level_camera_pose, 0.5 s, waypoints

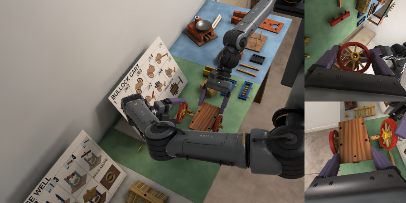R 123 1044 755, -39 65 -66, -87 -1 50, 84. L -5 1066 760, 85 41 33, 25 -86 44, 89. Base. Camera 1234, -9 79 61, 99 12 0
R531761439461565434413499550084 L499766440585541533525414544089 B500500500

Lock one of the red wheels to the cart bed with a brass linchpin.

R531761439461564434413499550074 L500766439585541533525413543079
